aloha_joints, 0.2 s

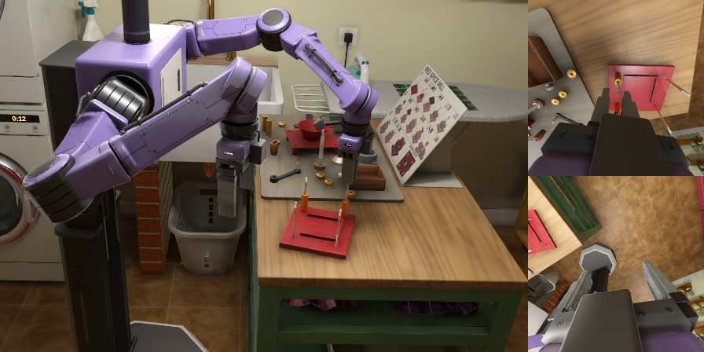R joints 148 96 60 122 -12 -157 110, 352 -414 309, 0 0 -100, -21 -98 0, 94. L joints 105 5 60 65 -38 -86 58, 579 13 144, 1 0 -100, -31 -95 0, 24. Torso joints 824. Base. Camera 474 -1323 851, -7 88 -48, 99 11 4
[1.835, 0.092, 1.049, 1.128, -0.672, -1.494, 1.013, 0.26, 2.583, 1.684, 1.043, 2.135, -0.205, -2.737, 1.912, 1.00, 0.824, 0.000, 0.000, 0.000]

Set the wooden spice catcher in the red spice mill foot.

[1.860, 0.209, 1.009, 1.185, -0.667, -1.471, 1.014, 0.26, 2.584, 1.678, 1.040, 2.135, -0.209, -2.730, 1.911, 1.00, 0.824, 0.000, 0.000, 0.000]
